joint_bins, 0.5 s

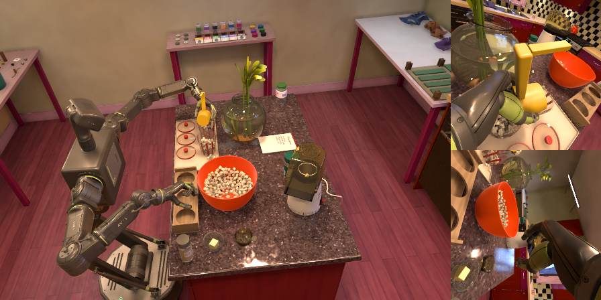R joints 127 80 -111 130 78 -36 -18, 471 -234 1168, 71 -7 -70, 34 91 25, 42, tips 15 19 124, 24 75 125, 6 76 125, -10 40 66, -21 39 59. L joints 76 72 -67 59 138 -79 -8, 497 424 1100, -20 -78 -60, -98 20 7, 67, tips 17 -6 125, 21 -88 126, 4 -89 125, -13 -90 121, -28 -85 109. Torso joints 449. Base. Camera 671 -1177 2267, -3 75 -66, 100 -2 -7

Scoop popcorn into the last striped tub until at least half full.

128 128 128 128 128 128 128 112 128 128 128 128 128 128 128 128 128 128 128 128 128 128 128 93 105 166 68 170 93 127 140 128 128 128 128 128 128 128 128 128 128 128 128 128 128 128 128 128 128 128
